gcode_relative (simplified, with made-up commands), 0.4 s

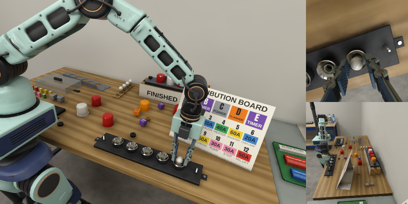R 198 -563 60, 0 1 -100, -6 -100 -1, 33. Base. Camera -302 -611 558, 82 29 -49, 37 -93 8

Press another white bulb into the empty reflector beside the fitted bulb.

G91 G1 X0.9 Y0.4 Z15.2
